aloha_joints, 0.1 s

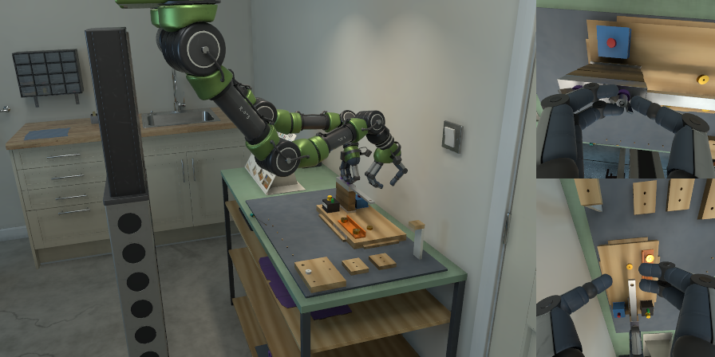R joints -16 31 73 -11 -65 -163, 700 -64 224, 0 0 -100, -100 0 0, 32, tips 0 -25 129, 12 24 130, -12 24 130. L joints 3 40 45 36 -88 84, 693 193 149, 0 7 -100, -2 -100 -7, 11, tips 0 15 127, 12 -17 132, -12 -9 127. Torso joints 804. Base. Camera -46 -1343 778, 24 91 -34, 96 -27 -3
[0.045, 0.705, 0.785, 0.627, -1.542, 1.467, 0.08, 0.000, 0.015, 0.127, 0.012, -0.017, 0.132, -0.012, -0.009, 0.127, -0.281, 0.539, 1.278, -0.196, -1.143, -2.844, 0.25, 0.000, -0.025, 0.129, 0.012, 0.024, 0.130, -0.012, 0.024, 0.130, 0.804, 0.000, 0.000, 0.000]

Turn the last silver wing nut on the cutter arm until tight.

[0.047, 0.703, 0.794, 0.624, -1.544, 1.473, 0.25, 0.000, 0.025, 0.130, 0.012, -0.023, 0.130, -0.012, -0.026, 0.131, -0.280, 0.540, 1.275, -0.196, -1.141, -2.844, 0.26, 0.000, -0.025, 0.129, 0.012, 0.024, 0.131, -0.012, 0.024, 0.130, 0.804, 0.000, 0.000, 0.000]
